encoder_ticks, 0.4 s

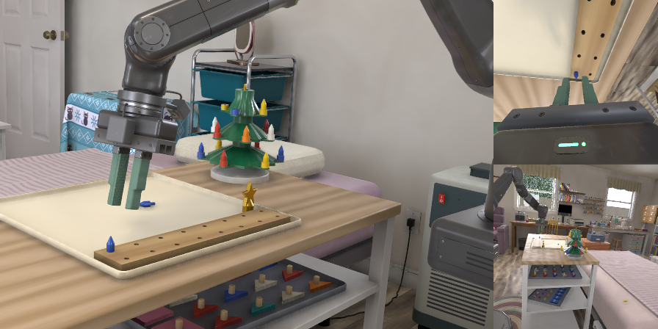R joints -61 55 61 13 55 -53, 403 561 886, -7 23 -97, -95 -30 0, 22. Torso joints 447. Base. Camera -381 1074 1158, 70 -67 -22, -68 -73 6
1359,2670,2745,2191,2673,1441,22,447,0,0,2048

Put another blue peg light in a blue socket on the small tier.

1342,2716,2696,2197,2683,1406,22,447,0,0,2048
